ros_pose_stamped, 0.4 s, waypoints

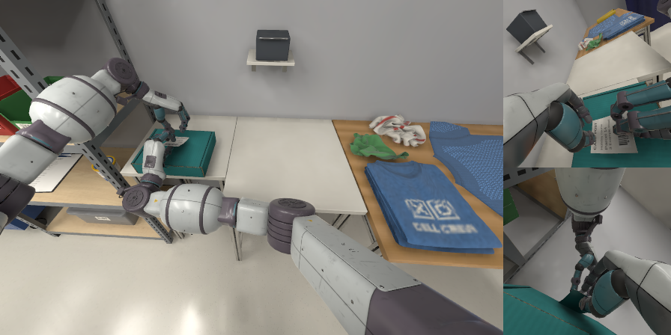R 768 322 107, 91 -10 -39, 39 -8 92, 13, tips 21 41 154, 30 75 155, 6 75 154. L 854 312 116, 1 0 -100, -34 94 0, 18, tips 21 -39 153, 30 -77 155, 6 -77 154. Base. Head 0 48. Camera 217 0 584, 67 0 -74, 0 -100 0
right_pose: {position: {x: 0.7679, y: 0.3222, z: 0.1070}, orientation: {x: 0.633, y: 0.545, z: 0.376, w: 0.402}}
right_gripper: {position: 0.0134}
right_thumb: {thumb_x: 0.0212, thumb_y: 0.0408, thumb_z: 0.1538}
right_index: {index_x: 0.0303, index_y: 0.0745, index_z: 0.1546}
right_middle: {middle_x: 0.0060, middle_y: 0.0747, middle_z: 0.1544}
left_pose: {position: {x: 0.8541, y: 0.3123, z: 0.1160}, orientation: {x: -0.172, y: 0.985, z: 0.001, w: 0.003}}
left_gripper: {position: 0.0180}
left_thumb: {thumb_x: 0.0211, thumb_y: -0.0388, thumb_z: 0.1532}
left_index: {index_x: 0.0298, index_y: -0.0771, index_z: 0.1547}
left_middle: {middle_x: 0.0056, middle_y: -0.0773, middle_z: 0.1544}
base: {forward: 0.0000, left: 0.0000, turn_left: 0.000}
head: {pan: 0.001, tilt: 0.839}

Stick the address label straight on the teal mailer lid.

right_pose: {position: {x: 0.7650, y: 0.3229, z: 0.0985}, orientation: {x: 0.633, y: 0.545, z: 0.376, w: 0.402}}
right_gripper: {position: 0.0130}
right_thumb: {thumb_x: 0.0213, thumb_y: 0.0412, thumb_z: 0.1528}
right_index: {index_x: 0.0302, index_y: 0.0746, index_z: 0.1546}
left_pose: {position: {x: 0.8491, y: 0.3127, z: 0.1068}, orientation: {x: -0.165, y: 0.986, z: 0.001, w: 0.003}}
left_gripper: {position: 0.0182}
left_thumb: {thumb_x: 0.0208, thumb_y: -0.0388, thumb_z: 0.1534}
left_index: {index_x: 0.0298, index_y: -0.0773, index_z: 0.1543}
left_middle: {middle_x: 0.0057, middle_y: -0.0774, middle_z: 0.1543}
